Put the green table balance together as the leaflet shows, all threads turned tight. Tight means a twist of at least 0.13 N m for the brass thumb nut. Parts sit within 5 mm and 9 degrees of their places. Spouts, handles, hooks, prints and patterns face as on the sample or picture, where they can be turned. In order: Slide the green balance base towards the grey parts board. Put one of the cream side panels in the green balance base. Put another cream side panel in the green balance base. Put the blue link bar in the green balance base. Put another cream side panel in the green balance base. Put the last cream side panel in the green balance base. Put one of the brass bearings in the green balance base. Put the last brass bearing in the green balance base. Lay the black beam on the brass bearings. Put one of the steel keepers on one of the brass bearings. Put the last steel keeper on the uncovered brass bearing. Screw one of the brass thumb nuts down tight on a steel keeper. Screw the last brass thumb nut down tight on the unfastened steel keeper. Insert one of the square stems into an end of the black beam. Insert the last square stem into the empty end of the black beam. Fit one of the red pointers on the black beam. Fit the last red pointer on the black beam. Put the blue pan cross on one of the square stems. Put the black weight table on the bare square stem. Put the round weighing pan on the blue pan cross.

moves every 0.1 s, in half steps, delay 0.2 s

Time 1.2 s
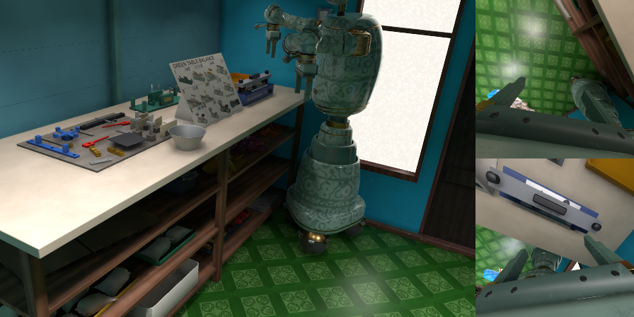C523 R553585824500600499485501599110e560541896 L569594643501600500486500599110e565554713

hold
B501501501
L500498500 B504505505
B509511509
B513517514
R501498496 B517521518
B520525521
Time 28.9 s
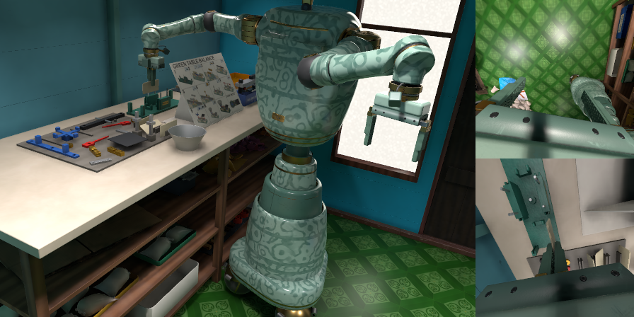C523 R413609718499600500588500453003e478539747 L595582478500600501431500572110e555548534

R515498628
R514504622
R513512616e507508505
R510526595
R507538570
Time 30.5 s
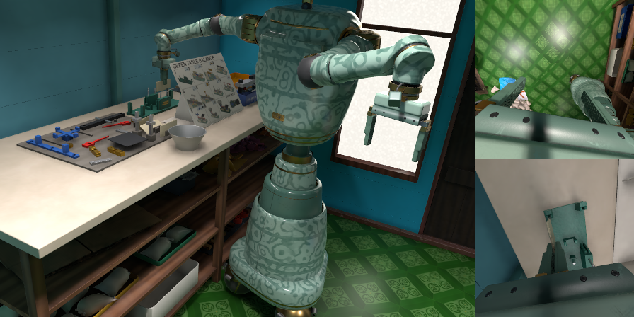C523 R418621768499600500588501452003e485543752 L595582478500600501431500572110e556548534

R500502500
R500506500499498498500
R499508498
R497510499
R500510500
R501512502
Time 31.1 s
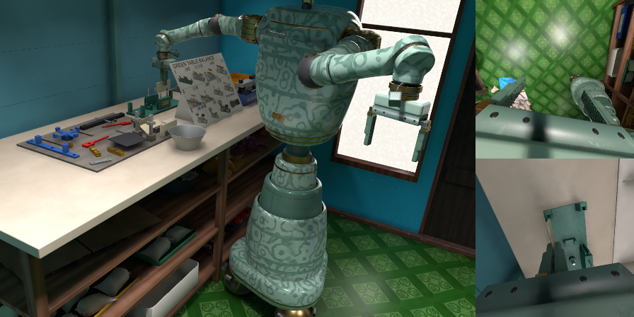C523 R418622768500600499588500453003e484543751 L595582478500600501431500572110e556548534

R501518502
R501500502
hold
R498498501502500499500
R502500499500500500500
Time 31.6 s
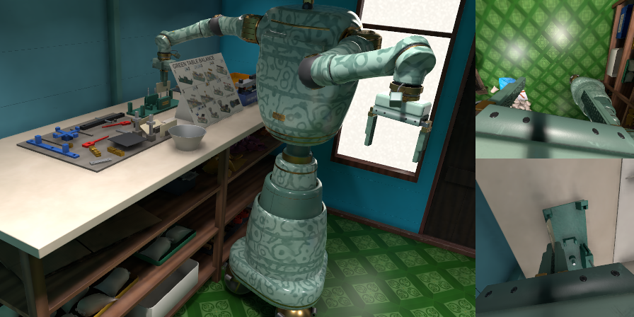C523 R418623767498600497588500452003e484544751 L596582478500600501431500572110e556548534

hold
hold
R501496502
R501492502
R500492500
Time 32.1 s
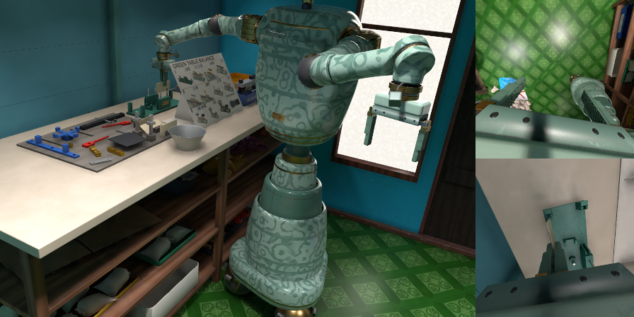C523 R417622767499600499588500453003e484543751 L595582478500600501431500572110e556548534

hold
R500498500
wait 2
R503502501502500499500
R503506501
R500508500
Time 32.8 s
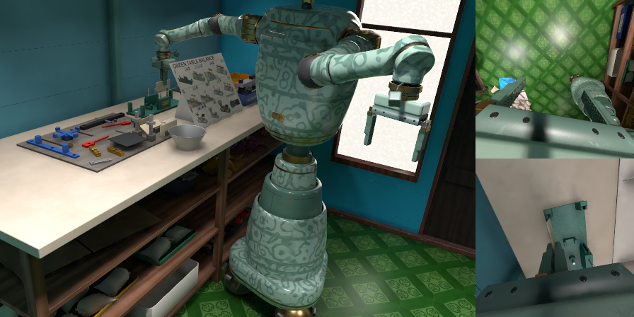C523 R417621768500600499588500453003e484543751 L595582478500600501431500572110e556548534

R500510500
R501512502
R500500500500500500500
R501498502503500496500
hold
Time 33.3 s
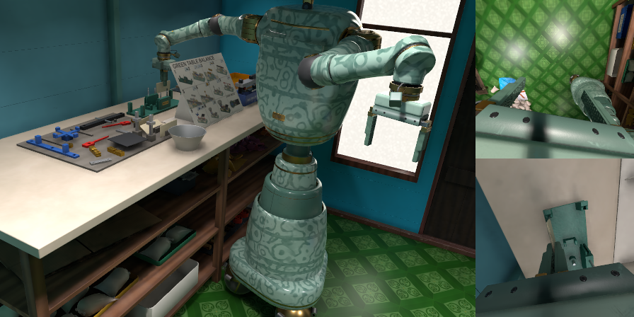C523 R418623768499600498588501453003e484544751 L596582478500600501431500572110e556548534

hold
hold
hold
hold
R500502500
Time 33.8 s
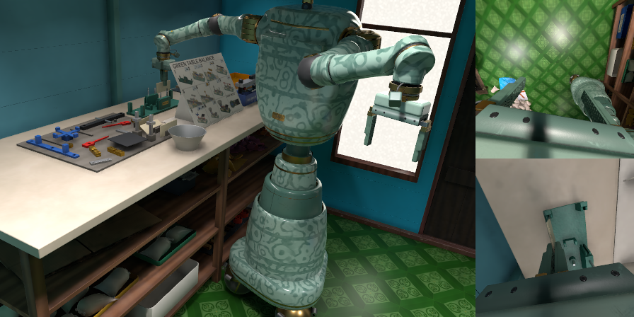C523 R418622768500600499588500453003e483543751 L595582478500600501431500572110e556548534

hold
R500504500502500499500
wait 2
R501506502
R500506500
R498504501
R499504503
R504504503
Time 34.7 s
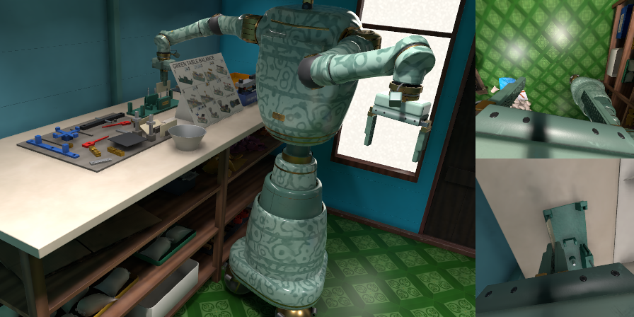C523 R418622768500600499588500452003e484543751 L596582478500600501431500572110e556548534

R503506501
hold
R502504499
R500504500
R498506501
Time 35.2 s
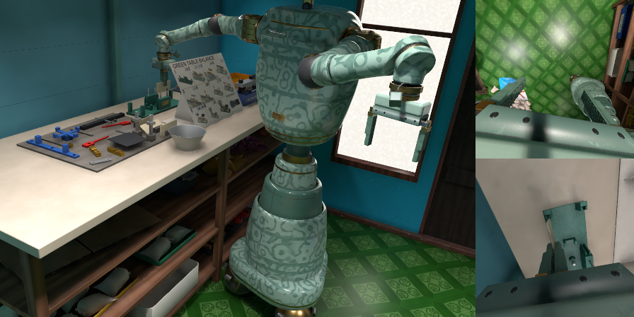C523 R418622767499600499588500452003e484543751 L596582478500600501431500572110e556548534

R496506502
hold
R497504504
R498504505
R501504506
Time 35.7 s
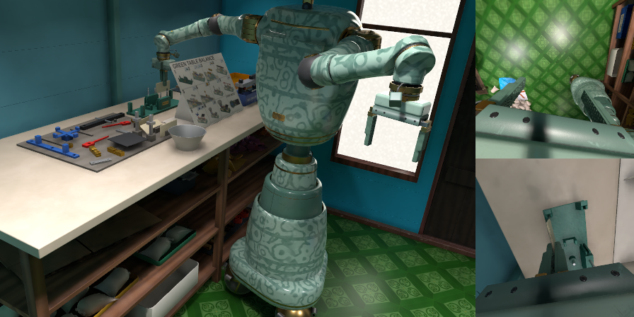C523 R417622767500600499588500453003e483543750 L596582478500600501431500572110e556548534

R503506505
R505506506
R507504505
hold
R497502499
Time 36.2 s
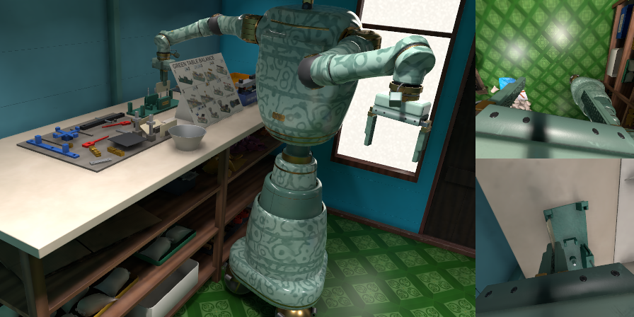C523 R418623768500600499588500452003e483543750 L596582478500600501431500572110e556548534

R496502497
R498502496
R499504498
R500504500500500500500
R502504499502500499500
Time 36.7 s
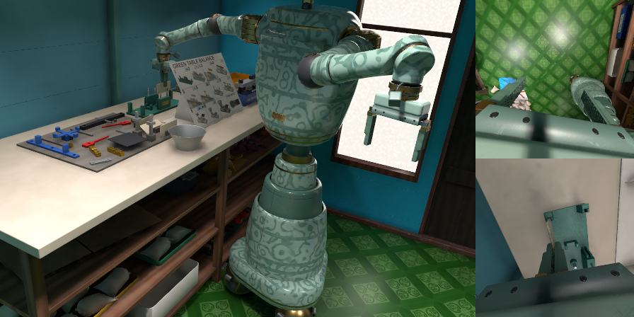C523 R418624769501600501588500452003e483543750 L595582478500600501431500572110e556548534

R502504499
R500504500502500499500
R501504502
R501504502502500499500
R501504502502500499500
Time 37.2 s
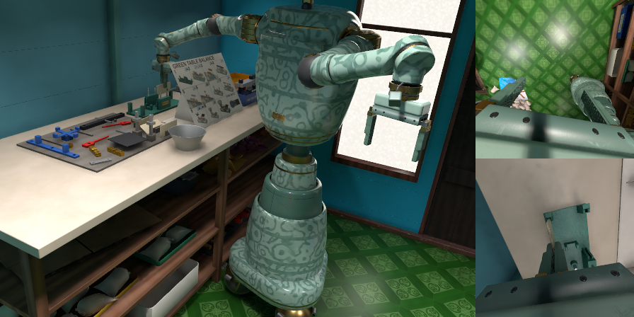C523 R418625769502600502588500452003e482543750 L595582478500600501431500572110e556548534

R500504500
R500504500502500499500
R501504502
R501504502
R501504502
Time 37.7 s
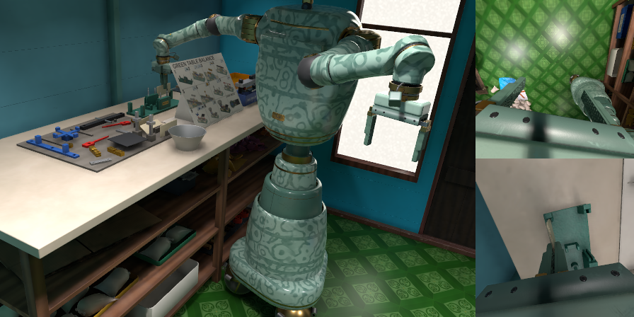C523 R418626769502600503588499452003e481544749 L595582478500600501431500572110e556548534

R501504502502502499500
R503504501
R501504502
R501506502
R501504502502500499500
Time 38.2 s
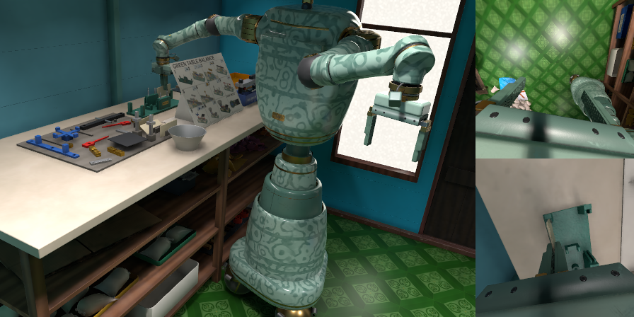C523 R418628769503600504587499452003e480544749 L595582478500600501431500572110e556548534

R501504502
R501504502
R503506501
R503506501
R501504502499498498500
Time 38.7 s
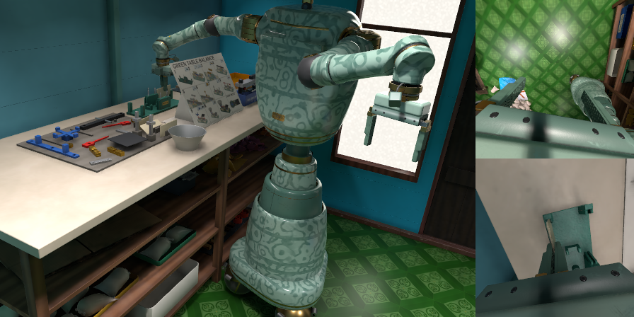C523 R418629769503600505588499452003e480544748 L595582478500600501431500572110e556548534

R501504502
R500504500
R502504499
R503504501
R501504502
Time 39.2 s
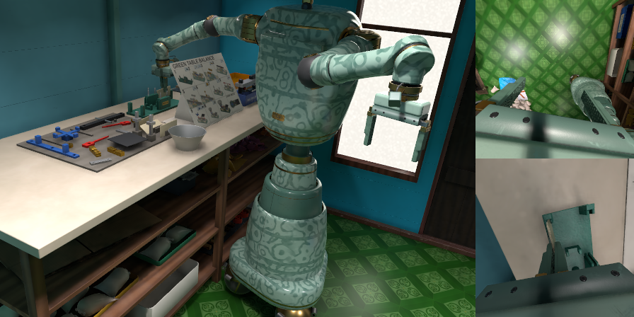C523 R418631769504600504588499452003e479545748 L595582478500600501431500572110e556548534

R501504502
R501504502503500501500
R500504500
R503504501
R501504502
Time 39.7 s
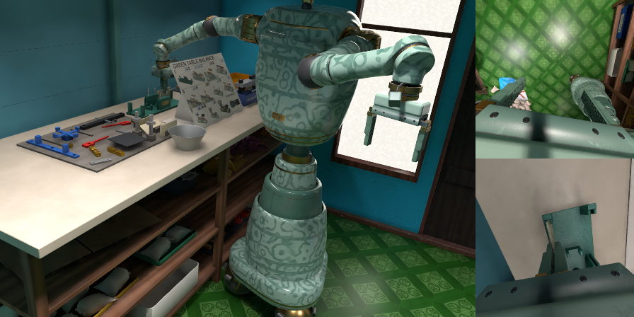C523 R418632769503600505588499452003e478545747 L595582478500600501431500572110e556548534

R501504502
R500504500
R500504500
R501504502
R501504502
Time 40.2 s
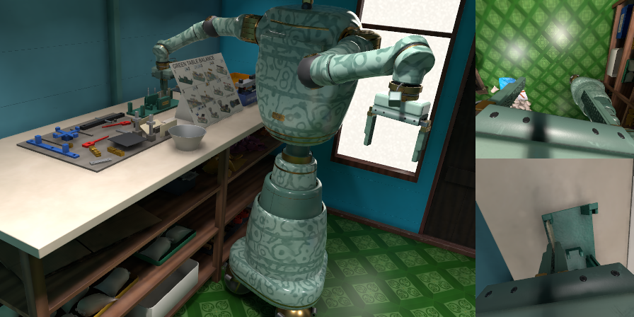C523 R418634769503600505588499452003e478545747 L595582478500600501431500572110e556548534

R501504502
R500504500
R500504500
R500506500
R501506502502502499500
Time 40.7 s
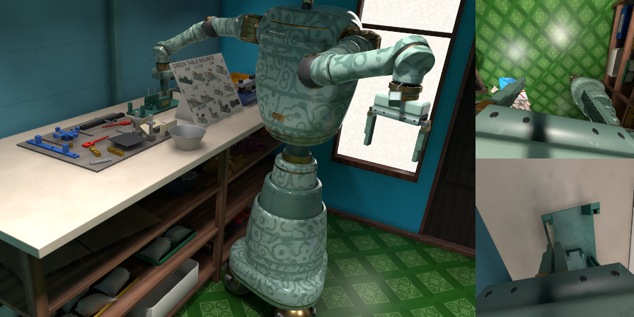C523 R418635769503600505588499452003e477546747 L595582478500600501431500572110e556548534

R501508502
R501506502501500497500
R500506500499500498500
R502506499498500501500
R502504499498500501500
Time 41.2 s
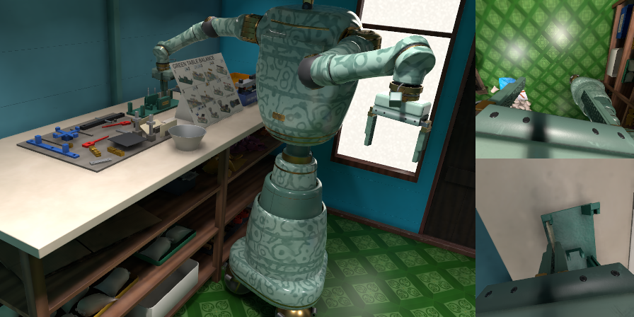C523 R418635769503600504588499452003e477546746 L596582478500600501431500572110e556548534

hold
R501504497497498499500
R501504497498500501500
R501498502502500499500
hold
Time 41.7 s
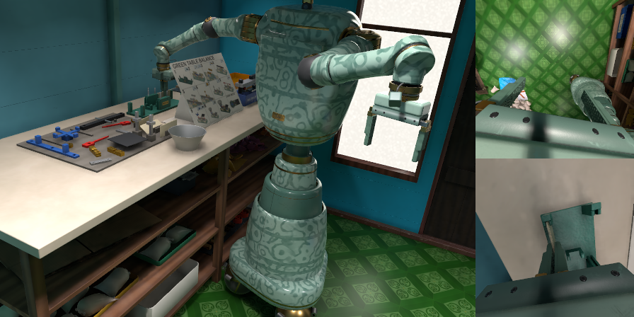C523 R418635769502600501588499452003e477546747 L595582478500600501431500572110e556548534

hold
hold
hold
R500500500500500500510
hold
hold
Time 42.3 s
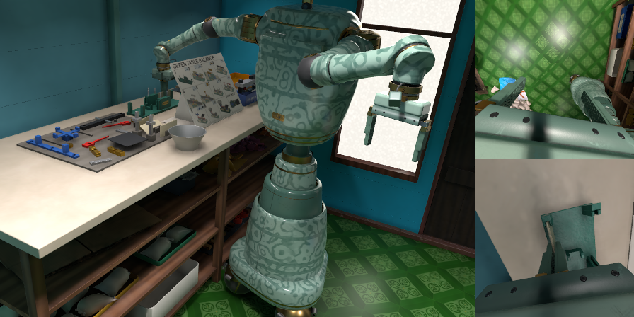C523 R418635769502600502588499452004e477546747 L595582478500600501431500572110e556548534

hold
hold
hold
hold
R500492500
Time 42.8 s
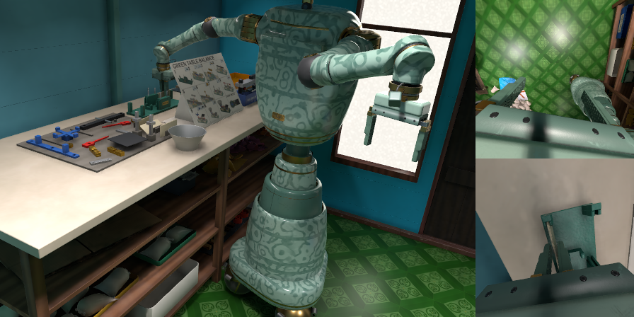C523 R418635769502600502588499452013e477546747 L595582478500600501431500572110e556548534

R500482500
R502468499
R501454497
R502438499500502500500
R500430500
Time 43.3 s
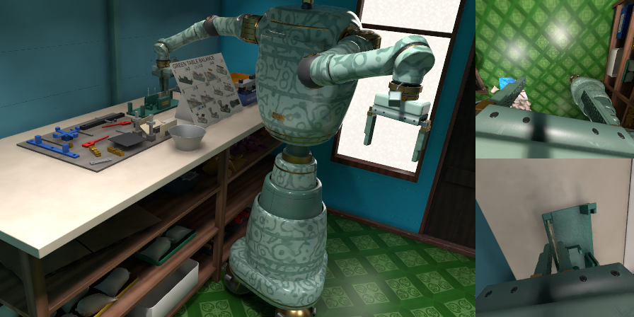C523 R418630769502600502588499452013e479545748 L595582478500600501431500572110e556548534

R500432500
R500440500
R500458500e512490506
R502474499e504498505
R500488500
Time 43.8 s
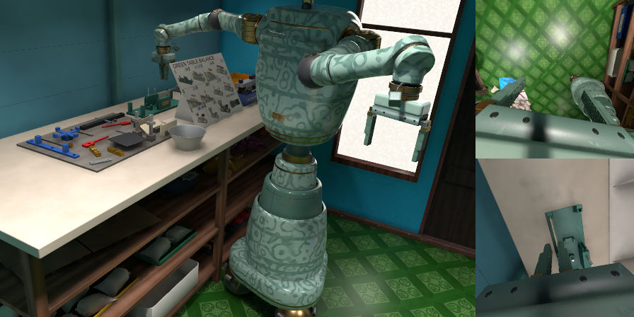C523 R418614769502600503588500452013e484538751 L595582478500600501431500572110e556548534

hold
hold
R502500499
hold
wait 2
B502501499
